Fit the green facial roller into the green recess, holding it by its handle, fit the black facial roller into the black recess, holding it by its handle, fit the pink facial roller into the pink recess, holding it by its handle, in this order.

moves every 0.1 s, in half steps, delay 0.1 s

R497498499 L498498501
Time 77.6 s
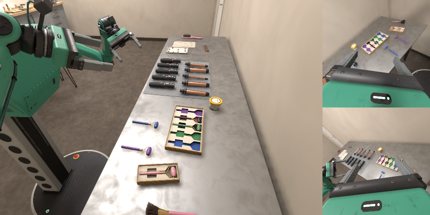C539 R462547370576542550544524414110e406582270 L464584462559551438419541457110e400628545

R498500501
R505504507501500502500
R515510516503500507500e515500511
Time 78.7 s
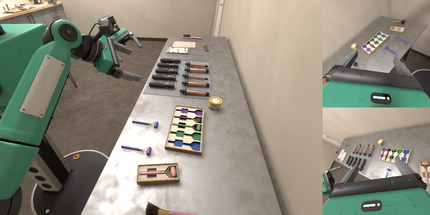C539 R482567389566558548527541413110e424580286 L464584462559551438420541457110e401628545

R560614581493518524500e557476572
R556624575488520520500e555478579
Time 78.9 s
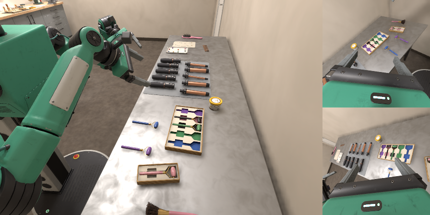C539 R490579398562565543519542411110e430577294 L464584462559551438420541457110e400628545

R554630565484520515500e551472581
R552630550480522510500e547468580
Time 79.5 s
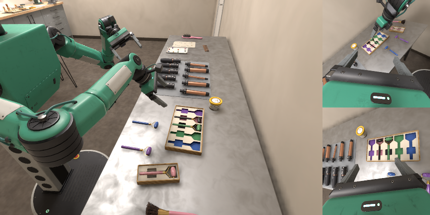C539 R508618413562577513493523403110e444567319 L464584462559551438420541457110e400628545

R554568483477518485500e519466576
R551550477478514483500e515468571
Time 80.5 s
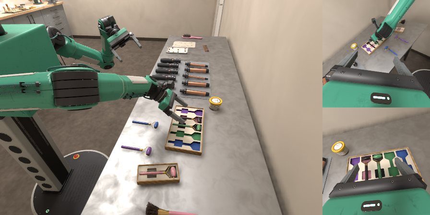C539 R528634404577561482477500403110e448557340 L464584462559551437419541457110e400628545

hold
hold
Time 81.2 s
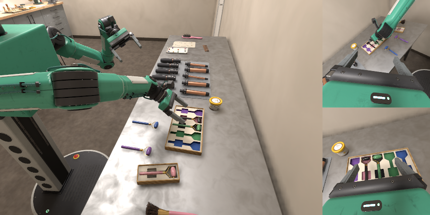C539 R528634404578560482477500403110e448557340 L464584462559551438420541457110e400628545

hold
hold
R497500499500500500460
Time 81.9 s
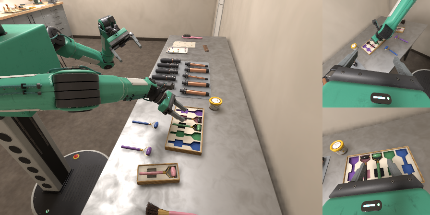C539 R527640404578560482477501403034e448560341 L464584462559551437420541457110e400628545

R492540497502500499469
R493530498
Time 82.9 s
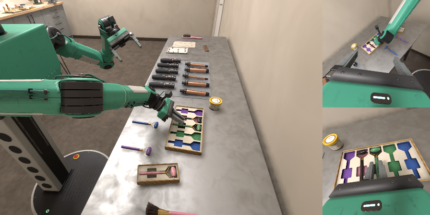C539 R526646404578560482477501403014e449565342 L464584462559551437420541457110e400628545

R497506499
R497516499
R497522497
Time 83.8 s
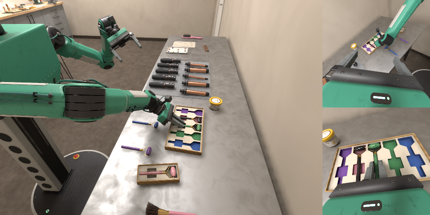C539 R526652404578559482477501403014e449569343 L464584462559551437420541457110e400628545

hold
hold
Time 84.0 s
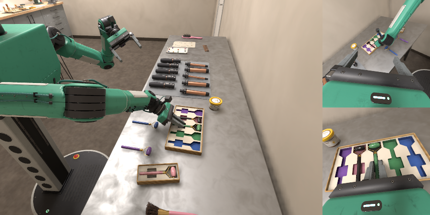C539 R526653404578559482477501403014e449570343 L464584462559551437420541457110e400628545

hold
R497496497500500500486
hold
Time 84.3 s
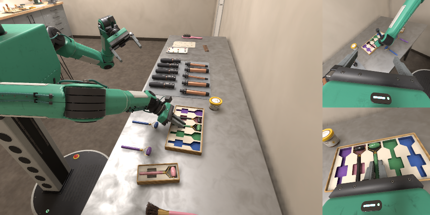C539 R526653404578560482477501403013e449569343 L464584462559551437420541457110e400628545

R497498499
hold
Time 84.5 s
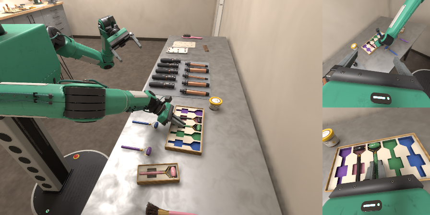C539 R526652404578560482477501403010e449569343 L464584462559551437420541457110e400628545

R497490499
R499476498
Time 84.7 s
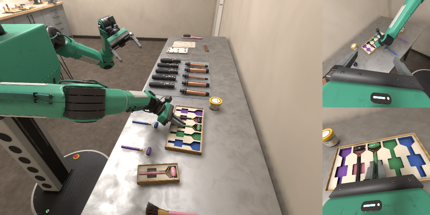C539 R526652404578560482477501403010e449569343 L464584462559551437419541457110e400628545

R497458488
R492446473e497458475
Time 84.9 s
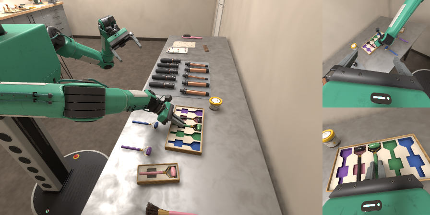C539 R526648404578560482477501403010e449567341 L464584462559551437419541457110e400628545

R488452453
R486474437
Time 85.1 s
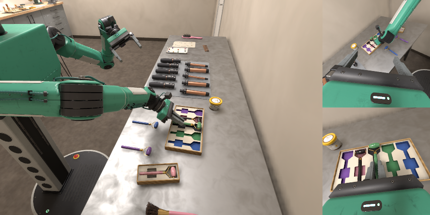C539 R525644401578559482477501403010e448561337 L464584462559551437419541457110e400628545

R486502439
R492516458
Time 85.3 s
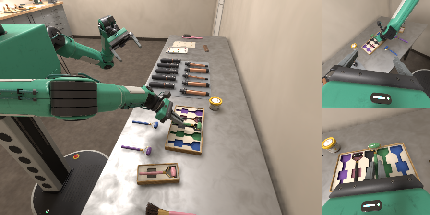C539 R524642394578560482477501403010e447561331 L464584462559551437420541457110e400628545

R494520481
R496512495
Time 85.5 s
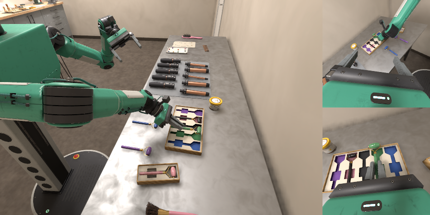C539 R523645390578560482477501403010e447562329 L464584462559551438420541457110e400628545

R497506497
hold
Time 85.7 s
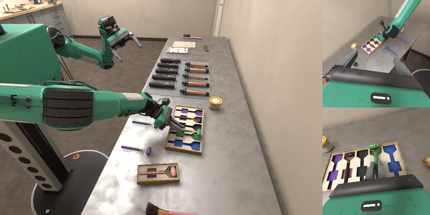C539 R523646390578560482477501403010e447563329 L464584462559551437419541457110e400628545

hold
hold
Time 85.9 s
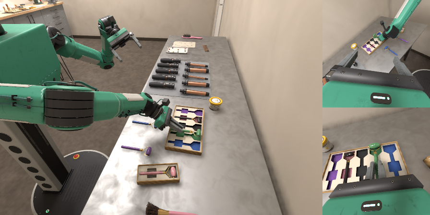C539 R523646390578560482477501403010e447563329 L464584462559551437419541457110e400628545

hold
hold
R500506500
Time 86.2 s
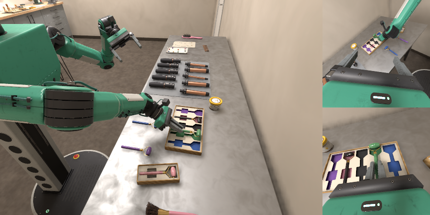C539 R523646390578560482477501403010e447563329 L464584462559551437419541457110e400628545

R500516500501500497500e503510514
R497520499e503512514
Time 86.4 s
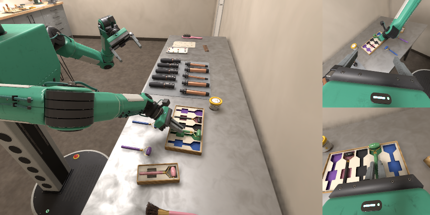C539 R523649390579559482477501403010e447564330 L464584462559551438419541457110e400628545

R497516499e503518507
R497514499e502516506
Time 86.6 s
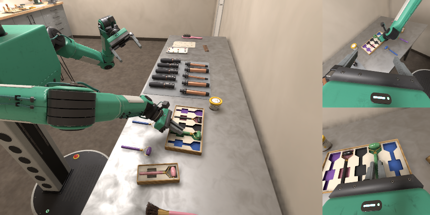C539 R523650391579559482477501403010e447565331 L464584462559551438419541457110e401628545

R499512496e503516507
R497510497
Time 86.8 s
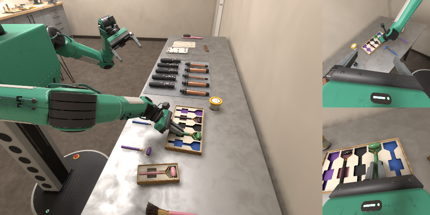C539 R523652390579559482477501403010e447566331 L464584462559551438420541457110e400628545

R497502499
R497500499
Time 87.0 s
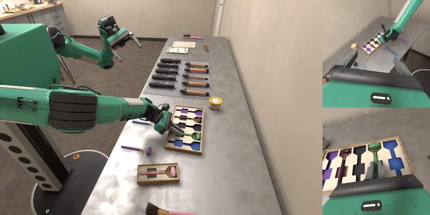C539 R523653390579559482477501403010e447566331 L464584462559551437420541457110e400628545

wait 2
R499498498500500500510
R499498498500500500504
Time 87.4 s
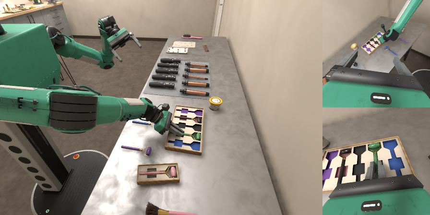C539 R523653390579559482477501403010e447567331 L464584462559551437420541457110e400628545

R499490498
R497474499
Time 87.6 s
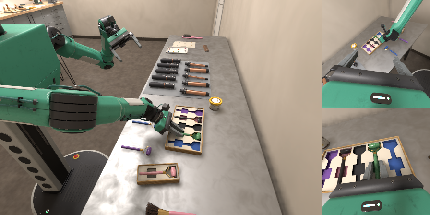C539 R523652390579559482477501403014e447566331 L464584462559551437419541457110e400628545

R499458509
R504446531
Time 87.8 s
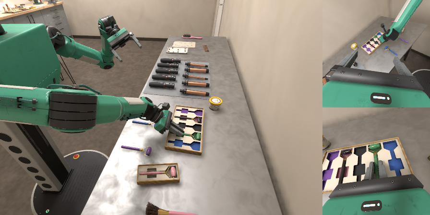C539 R524649391579559482477501403014e447564330 L464584462559551437419541457110e400628545

R510450558e507478551
R516466584
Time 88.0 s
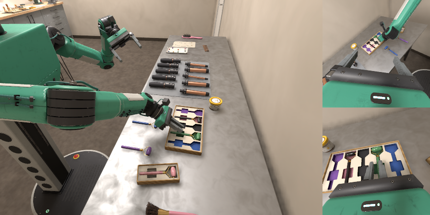C539 R524644395579559482477501403014e448561335 L464584462559551438420541457110e400628545

R519488596
R518502590501502502500
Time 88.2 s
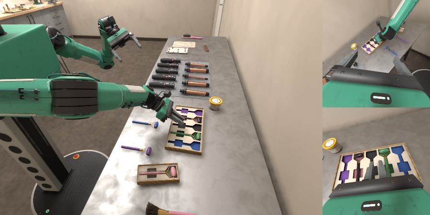C539 R527641407579559482477501403014e449562343 L464584462559551438419541457110e401628545

R512512568
R506516543
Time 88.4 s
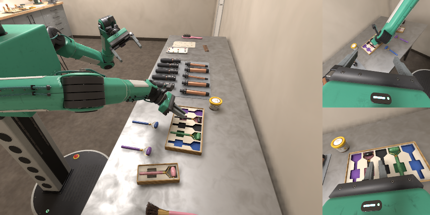C539 R529643415578560481476501403014e449566351 L464584462559551438419541457110e401628545

R502516521
R498512507
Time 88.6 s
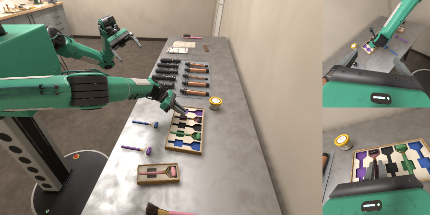C539 R529644418578560481476501403014e449568354 L464584462559551438419541457110e401628545

R497506499
hold
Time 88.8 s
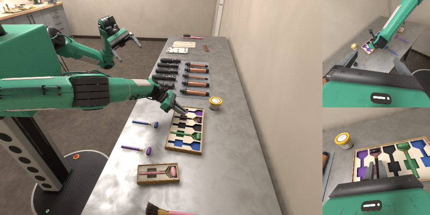C539 R529646418578560482476501403014e449569354 L464584462559551438420541457110e401628545

hold
R497498499
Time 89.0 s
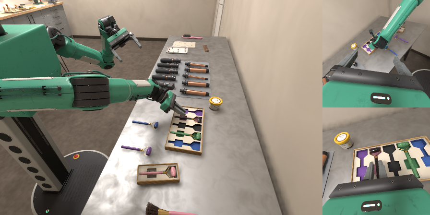C539 R529646418578560482476501403014e449569354 L464584462559551438420541457110e401628545

Re500498506
hold
hold
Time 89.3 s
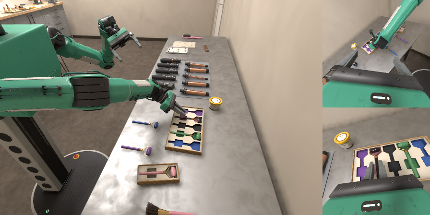C539 R530646418578560482476501403014e449568355 L464584462559551438420541457110e400628545

hold
hold
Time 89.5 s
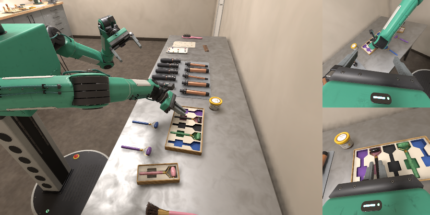C539 R529646418578560482476501403014e449568355 L464584462559551437420541457110e400628545

R497508499
R497518499
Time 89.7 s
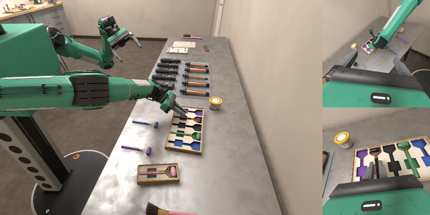C539 R529646418578560482476501403014e449569355 L464584462559551437420541457110e400628545

R497522499500498500500
R497518499
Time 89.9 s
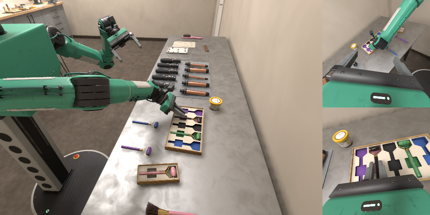C539 R530650418578560482477501403014e449570355 L464584462559551437419541457110e400628545

R497516497
R497514499
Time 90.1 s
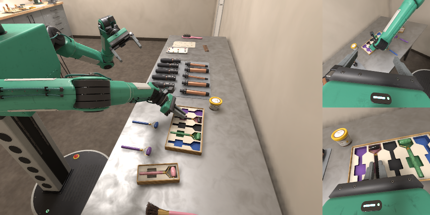C539 R529651418578560482477501403014e449572355 L464584462559551437419541457110e400628545

R497508499
hold
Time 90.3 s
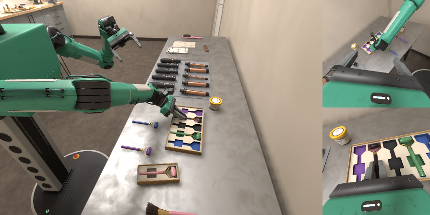C539 R529652418578560482477501403014e449573356 L464584462559551437420541457110e400628545

R499498496
hold
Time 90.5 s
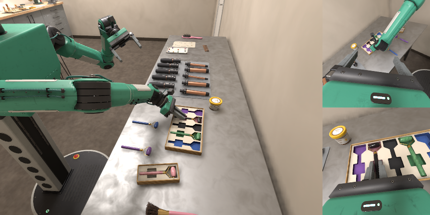C539 R529652418578560482477501403014e449573356 L464584462559551437420541457110e400628545

hold
hold
R497498499500500500485
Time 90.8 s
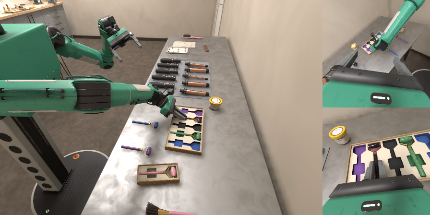C539 R529652418578560482477501403014e449573356 L464584462559551437420541457110e400628545

hold
hold
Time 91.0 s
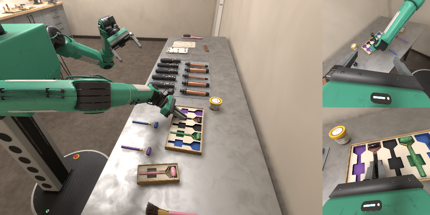C539 R529652418578560482477501403010e449573356 L464584462559551437420541457110e400628545

hold
R497490499
R497476499
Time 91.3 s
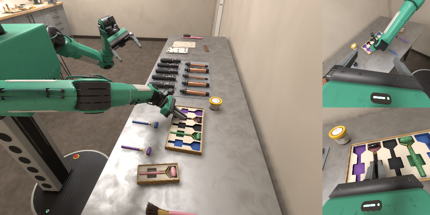C539 R529652418578560482477501403010e449573356 L464584462559551437419541457110e400628545

R496458489
R493444472e500458472 Le501500502
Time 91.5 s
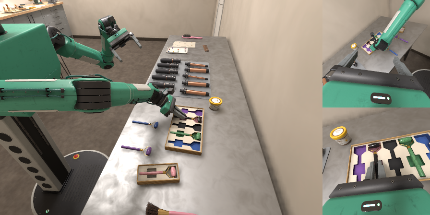C539 R529648418578560482477501403010e449570354 L464584462559551437419541457110e400628545

R490452452e500458457
R486474437e498470447
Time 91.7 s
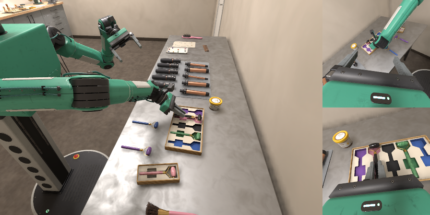C539 R528643413578560482477501403010e449565349 L464584462559551437419541457110e400628546

R486502439
R492516458
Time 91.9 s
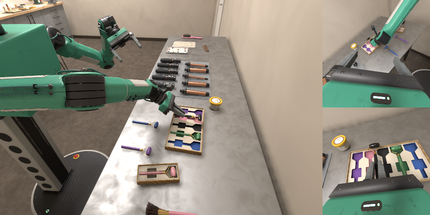C539 R527642408578560482477501403010e449563343 L464584462559551437419541457110e400628546

R494518481
R495512493
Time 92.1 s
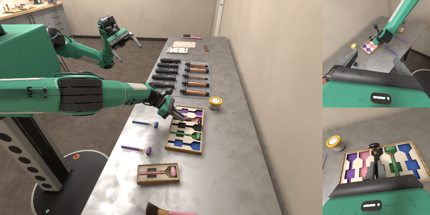C539 R526645404578560482477501403010e449564342 L464584462559551438419541457110e400628546

R497504497
hold
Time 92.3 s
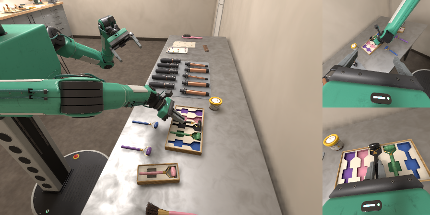C539 R526646404578560482477501403010e449565342 L464584462559551437419541457110e400628546

hold
hold
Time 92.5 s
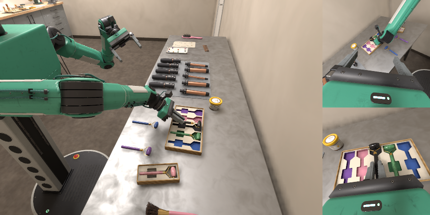C539 R526646404578560482477501403010e449565342 L464584462559551437419541457110e400628546

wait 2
R499508498499500498500
R499518498
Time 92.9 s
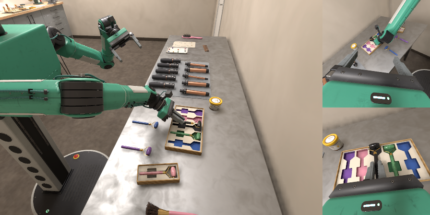C539 R526646404578560482477501403010e449565342 L464584462559551437419541457110e400628546

R499522498
R499520498
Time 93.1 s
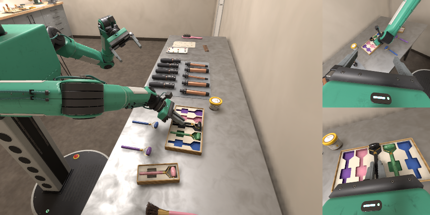C539 R527649404578560482477501403010e449567342 L464584462559551437420541457110e400628546

R497516499
R496512500
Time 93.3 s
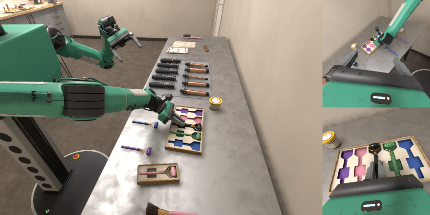C539 R527651404578560482477501403010e449569343 L464584462559551438419541457110e400628546

R497506499
hold
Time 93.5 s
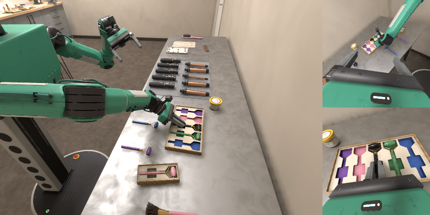C539 R527653404578559482477501403010e449570343 L464584462559551437420541457110e400628546

R499500498
hold
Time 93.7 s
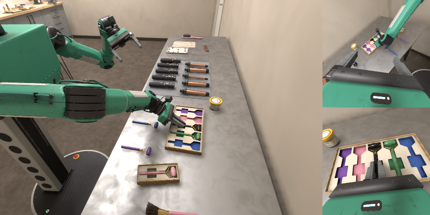C539 R527653404578560482477501403010e449570343 L464584462559551437420541457110e400628546

hold
R497500499502500499510
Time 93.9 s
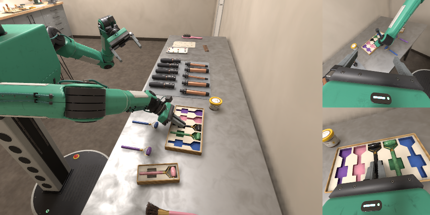C539 R527653404578559482477501403010e449570343 L464584462559551438420541457110e400628546

R497500499502500499504
hold
